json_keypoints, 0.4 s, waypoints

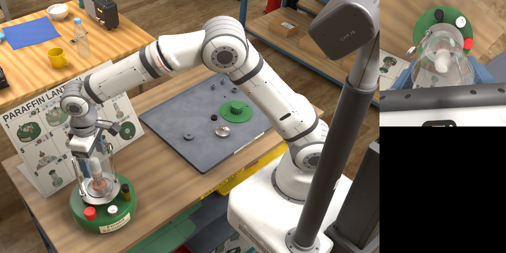R 426 465 230, -1 0 -100, -65 76 0, 86. Base. Camera -321 721 1074, 56 -45 -69, -63 -78 0
{"arm": {"points": [427.3, 465.9, 349.5, 460.2, 425.0, 229.4, 392.0, 505.7, 229.7]}, "base": [0.0, 0.0, 0.000]}

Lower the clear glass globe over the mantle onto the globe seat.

{"arm": {"points": [426.1, 465.8, 342.1, 457.1, 427.1, 221.9, 392.7, 503.4, 222.3]}, "base": [0.6, 0.1, -0.001]}
